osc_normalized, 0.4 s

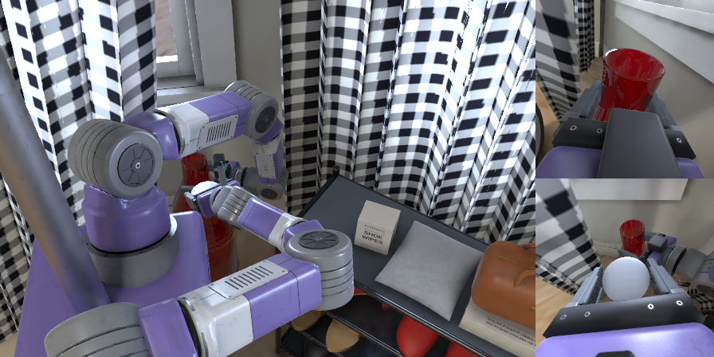R 160 386 568, -29 78 -56, 93 36 1, 76. L 128 531 471, -88 43 -20, 43 90 3, 81. Camera 176 -470 1479, 10 69 -72, 99 -16 -1

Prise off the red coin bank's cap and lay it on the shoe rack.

[0.441, -0.345, 0.144, -0.018, 0.001, -0.234, -0.41, -0.036, 0.093, -0.013, -0.052, 0.011, 0.169, -0.53]
